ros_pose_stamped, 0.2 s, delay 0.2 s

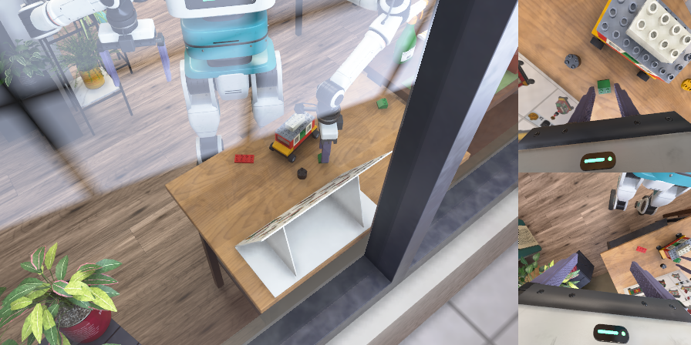R 376 -226 372, 0 0 -100, 0 100 0, 128. L 428 277 37, 0 0 -100, -100 7 0, 46. Base. Camera 1349 43 1215, -59 1 -81, 9 99 -5
right_pose: {position: {x: 0.3764, y: -0.2263, z: 0.3724}, orientation: {x: 0.000, y: 1.000, z: 0.000, w: 0.000}}
right_gripper: {position: 0.1280}
left_pose: {position: {x: 0.4283, y: 0.2767, z: 0.0370}, orientation: {x: 0.681, y: -0.732, z: -0.001, w: 0.000}}
left_gripper: {position: 0.0464}
base: {forward: 0.0000, left: 0.0000, turn_left: 0.000}

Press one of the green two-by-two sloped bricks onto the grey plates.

right_pose: {position: {x: 0.3765, y: -0.2266, z: 0.3720}, orientation: {x: 0.000, y: 1.000, z: 0.000, w: 0.000}}
left_pose: {position: {x: 0.4290, y: 0.2760, z: 0.0181}, orientation: {x: 0.681, y: -0.732, z: 0.000, w: 0.000}}
base: {forward: 0.0000, left: -0.0001, turn_left: 0.000}
